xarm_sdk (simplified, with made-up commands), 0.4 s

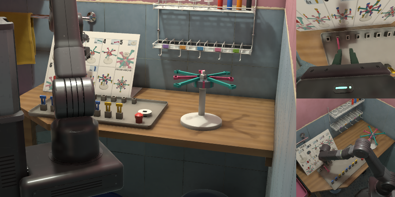R 243 544 117, 4 4 -100, 75 -66 0, 24. Base. Camera -300 -1208 609, 43 85 -31, 90 -45 1
arm.set_servo_cartesian([242.6, 543.5, 117.2, 179.9, -3.2, 48.5])
arm.set_gripper_position(184)
base.move(0.0, 0.0, 0.0)

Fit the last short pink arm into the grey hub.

arm.set_servo_cartesian([220.0, 569.9, 62.8, 180.1, -3.4, 48.0])
base.move(0.1, -0.1, 0.0)
